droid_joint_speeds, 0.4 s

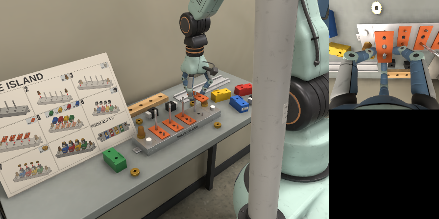R joints 8 13 124 0 37 -67, 364 -59 105, -2 -2 -100, 52 86 -2, 38, tips 0 -26 147, 25 14 147, -23 13 146. Torso joints 280. Base. Camera -241 555 586, 66 -52 -54, -63 -77 -3

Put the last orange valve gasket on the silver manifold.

[0.00, 0.02, 0.01, 0.00, -0.03, 0.00, 0.84, 0.000, 0.000, 0.000, 0.000, 0.000, 0.000, 0.000, 0.000, 0.000, 0.000, 0.000, 0.000, 0.000]
